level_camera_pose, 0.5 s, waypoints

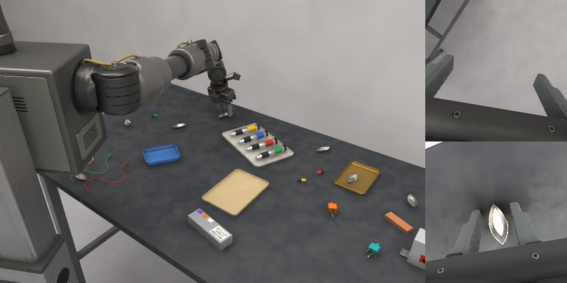R 37 775 1450, 18 97 18, 71 0 -70, 39. L -828 555 1358, 0 100 0, -98 0 19, 110. Base. Camera 796, -1 54 84, 100 2 0
R509694613518597518571500430039 L293639590500600500402500519110 B500500500

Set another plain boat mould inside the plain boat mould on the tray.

R509694613518597518571500430021
